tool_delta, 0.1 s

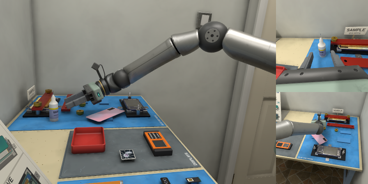R -242 233 720, -85 39 -36, -39 0 92, 56. Base. Camera 299, 2 24 97, 100 -6 0

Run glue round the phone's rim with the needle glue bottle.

R500500500500500500500 B500500500
